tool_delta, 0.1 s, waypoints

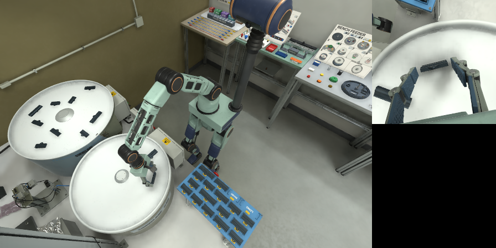R -211 972 332, 19 98 -2, -15 1 -99, 79. Base. Camera 1011, -2 82 57, 100 3 0

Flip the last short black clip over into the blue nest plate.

R512500500500450500500 B501499500
